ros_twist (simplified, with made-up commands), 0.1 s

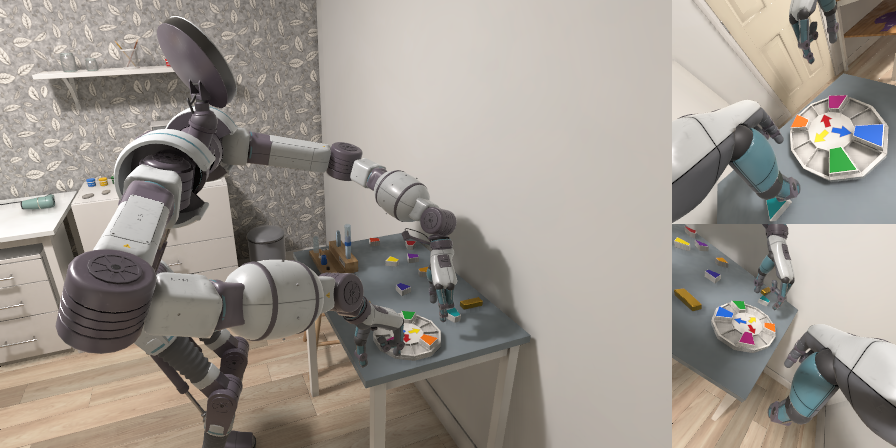R 565 -390 104, 0 0 -100, 94 35 0, 46, tips 21 12 153, 22 103 155, 9 55 93. L 767 -161 74, -1 1 -100, -6 100 1, 47, tips 21 -12 153, 21 -103 155, 9 -54 93. Base. Camera 440 -1241 828, 3 92 -40, 100 -4 -3

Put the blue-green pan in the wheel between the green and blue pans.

right_twist: {linear: {x: 0.000, y: 0.000, z: 0.000}, angular: {x: 0.00, y: 0.00, z: 0.00}}
right_gripper: {position: 0.046}
right_thumb: {thumb_x: 0.000, thumb_y: 0.000, thumb_z: 0.000}
right_index: {index_x: 0.000, index_y: 0.000, index_z: 0.000}
right_middle: {middle_x: 0.000, middle_y: 0.000, middle_z: 0.000}
left_twist: {linear: {x: 0.157, y: 0.098, z: -0.032}, angular: {x: 0.00, y: 0.00, z: 0.89}}
left_gripper: {position: 0.046}
left_thumb: {thumb_x: 0.000, thumb_y: 0.000, thumb_z: 0.000}
left_index: {index_x: 0.000, index_y: 0.000, index_z: 0.000}
left_middle: {middle_x: 0.000, middle_y: 0.000, middle_z: 0.000}
cmd_vel: {linear: {x: 0.000, y: 0.000}, angular: {z: 0.00}}
